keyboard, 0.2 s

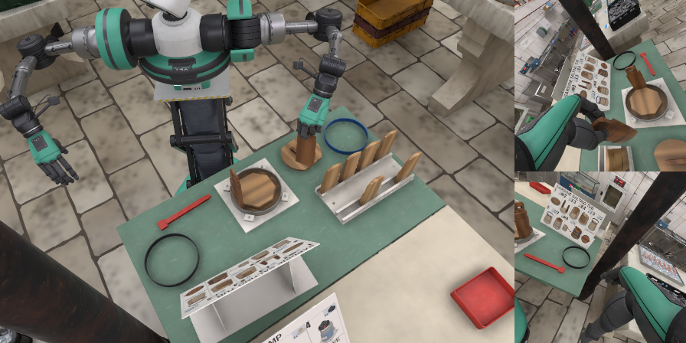R -629 988 680, 15 99 8, 48 0 -88, 96, tips 15 -12 123, 21 106 124, 4 106 125, -13 107 122, -28 104 102. L 126 955 767, 4 100 3, 55 -5 84, 6, tips 15 -37 124, 23 -58 125, 6 -57 126, -10 -43 56, -22 -42 51. Base. Camera 1287, -3 84 54, 100 3 0

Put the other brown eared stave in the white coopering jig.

L> a38 f36 w2 e9 x6
